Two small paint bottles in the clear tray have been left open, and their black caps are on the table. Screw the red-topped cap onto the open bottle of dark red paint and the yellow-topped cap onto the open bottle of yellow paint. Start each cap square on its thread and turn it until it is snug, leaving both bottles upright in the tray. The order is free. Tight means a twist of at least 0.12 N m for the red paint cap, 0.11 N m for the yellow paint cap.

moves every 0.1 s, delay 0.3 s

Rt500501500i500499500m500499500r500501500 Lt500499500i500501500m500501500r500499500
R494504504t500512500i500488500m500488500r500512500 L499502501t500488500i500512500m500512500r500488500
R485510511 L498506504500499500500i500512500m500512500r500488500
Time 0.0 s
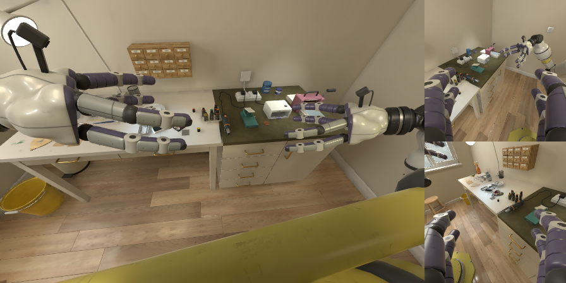C547 R579593360419541541549510587202t529383735i529616735m471616735r471384735e684643251 L463550326579535550554496416202t529617735i529383734m471383734r471617734e314604268

R474515519t500510499i500489499m500489499r500511499 L497509507t500490500i500511500m500511500r500489500
R467519523499501501500t500506499i500490499m500490499r500510499 L496511509501499499500t500494500i500511500m500511500r500489500
R463519525498502501500t500505500i500489500m500489500r500511500 L495513511502498499500t500495500i500511500m500511500r500489500
R461517525497503500500t500506500i500488500m500488500r500512500 L494515511502497499500t500495500i500511500m500511500r500489500
R461515524497503498500t500508500i500488500m500488500r500512500 L494517513502496499500t500493500i500511500m500511500r500489500
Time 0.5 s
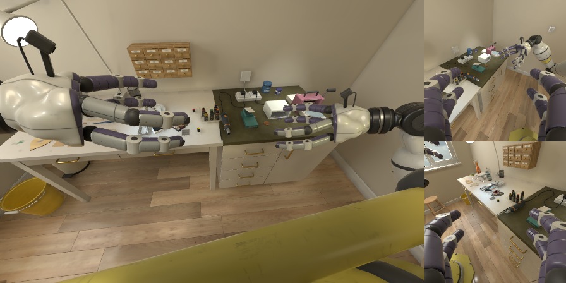C547 R571598366419542540549511587179t529397734i529602735m471602735r471398735e684642255 L462553328579535550555496417180t529603735i529398735m471398735r471603735e314606266

R464513522497503497500t500508500i500488500m500488500r500512500 L494518513502496499500t500492500i500511500m500511500r500489500
R465512520497503496500t500508500i500488500m500488500r500512500e501480539 L495519513502496499500t500491500i500511500m500511500r500489500
R469509518497503497500t500509500i500488500m500488500r500512500e499481537 L495518512502496499500t500491500i500511500m500511500r500489500
R472508516497503497500t500509500i500488500m500488500r500512500e486496537 L496516511502496498500t500491500i500511500m500511500r500489500
R471508516497503496500t500510500i500488500m500488500r500512500e465519541 L496517512502496498500t500491500i500512500m500512500r500488500
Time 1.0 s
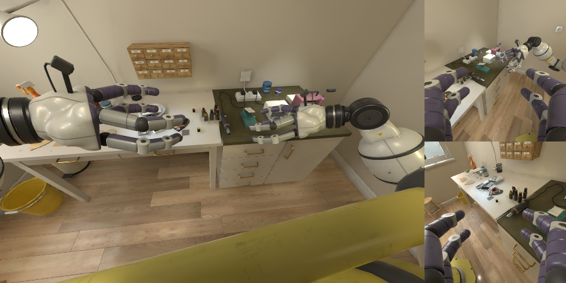C547 R550607379422548540552515584148t529409734i529583734m471583734r471417734e685634273 L459562335577532556559498419150t529592735i529416735m471416735r471584735e313614259

R467509517496504495500t500510500i500488500m500488500r500512500e452527545 L496519514502496498500t500491500i500512500m500512500r500488500
R464509519495504495500t500510500i500488500m500488500r500512500e453516549 L495521515502495498500t500491500i500512500m500512500r500488500
R464508519495504494500t500510500i500488500m500488500r500512500e460503548 L495521514503495498500t500490500i500512500m500512500r500488500
R465508517496504493500t500511500i500488500m500488500r500512500e461498547 L496522514503495498500t500490500i500512500m500512500r500488500
R465507517496504493500t500512500i500488500m500488500r500512500e459496544 L496522515503495498500t500489500i500512500m500512500r500488500
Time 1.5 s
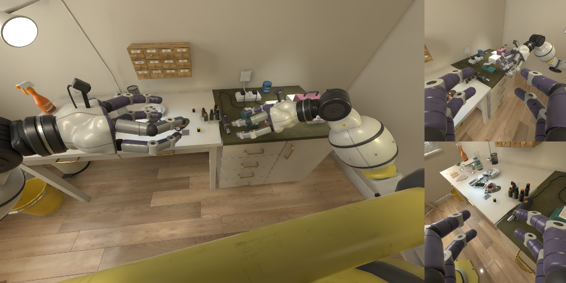C547 R533613388428557540558517580113t529425734i529564734m471564734r471436734e672635296 L457572343574528562564499423117t529577735i529434735m471434735r471566735e314624251

R465508517495505493500t500512500i500488500m500488500r500512500e463489543 L496523516503495498500t500489500i500512500m500512500r500488500
R467508516495505493500t500512500i500488500m500488500r500512500e466485539 L497523515503495498500t500488500i500512500m500512500r500488500
R469508515496504493500t500512500i500488500m500488500r500512500 L497523514503495497500t500488500i500513500m500513500r500487500
R470508515496504493500t500512500i500488500m500488500r500512500 L497522515503495497500t500488500i500506500m500506500r500494500
R470508514496505493500t500512500i500490500m500490500r500510500 L497523515503495497500t500487500i500506500m500506500r500494500
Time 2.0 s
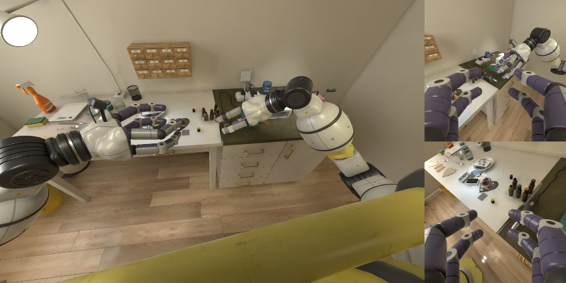C547 R515619397439569539566517573076t529443734i529545734m471545734r471455734e651634320 L455583351569522569570501429081t529559735i529452735m471452735r471548735e318636243

R471508513496505493500t500512500i500495500m500495500r500505500 L497523515503496498500t500487500
R471508512497505493500t500512500i500497500m500497500r500503500 L498523515503496498500t500497499i500507499m500507499r500493499
R473509512497505493500t500501499i500496499m500496499r500504499 L498523516503496497500t500493497i500514496m500514496r500486496
R474510511497504494500t500506498i500486496m500486496r500513496e461493518 L498524515503496497500t500497500i500499500m500499500r500501500
R476510510497504494500t500503499i500497499m500497499r500503499e464494514 L498523515502497498500i500495501m500495501r500505501
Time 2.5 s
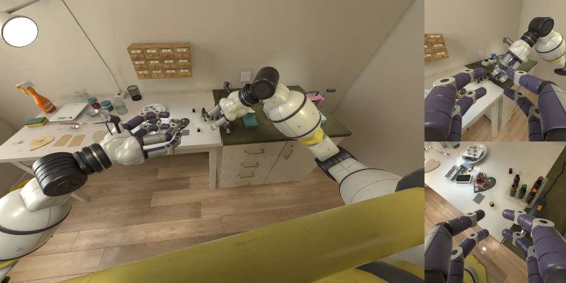C547 R499624405452580536574514566042t529463734i529531734m471531734r471469734e629628338 L453595360565515575575501434049t529539735i529464735m471464735r471536735e325648233

R478511509498505494500t500510498i500491497m500491497r500509497e466492513 L499523515502497498500
R478510508498505494500t500501502i500507503m500507503r500493503e472487513 L498522516503497498500
R480511507498504494500t500500501i500499500m500499500r500501500e477486512 L498524515502497498500
R484511507499503495500t500498502i500508503m500508503r500493503e480489509 L498524516502497498500
R488512504499503496500i500505501m500505501e487491507 L499523515502497498500
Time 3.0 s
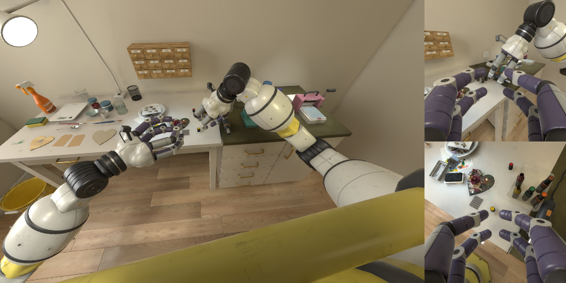C547 R487630410465587534580509559022t529473732i529521732m471521732r471479732e609623347 L452607368561508578579501438045t529536735i529465734m471465734r471535734e332657226

R490511503499503497500r500495501e494486508 L499522514502497498500
R491510503499502497500r500498500e496485507 L499521514
R492509503499502497500 L499519513501498499500
R493509502 L499517511
R496508500499501499500 L499516509500499499500
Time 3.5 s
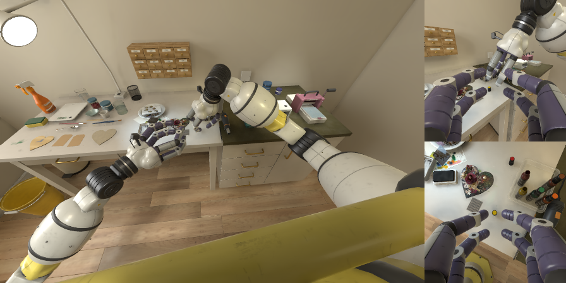C547 R480636413476591533584503554032t529471735i529529734m471529734r471471735e599615353 L451619377558503581581501442046t529536735i529464734m471464734r471535734e338663221

R499506500 L500513509500499499500
R499505500 L500511508
R500505500500500500500 L499510506500499500500
R500505500 L499508505
R499504499 L500505503
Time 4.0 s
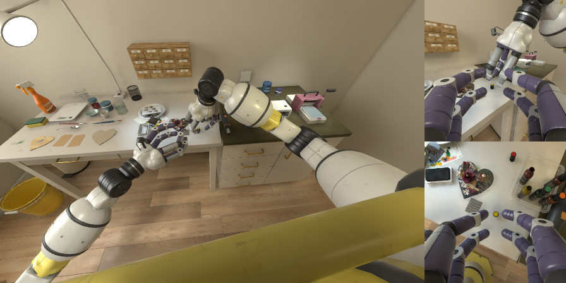C547 R477640414480592532586501552033t529471735i529529735m471529735r471471735e596613354 L451627383557501582582500443046t529536735i529464734m471464734r471535734e341666221

R499503500 L500502502500499500500
R499502500
R499502500500500499500 L500500500500500500500
R500502500
R500502500
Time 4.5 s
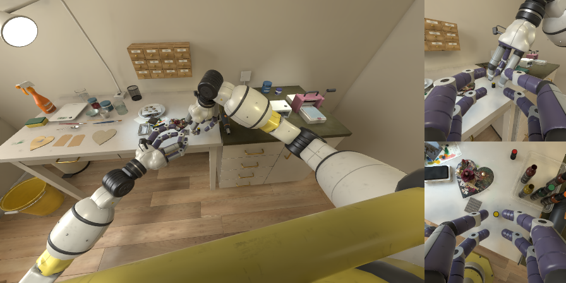C547 R477642414480593532586501551033t529471735i529529735m471529735r471471735e596614353 L451630384556500583583500444046t529536735i529464734m471464734r471535734e343667221

hold
hold
hold
hold
R499502501496500498500
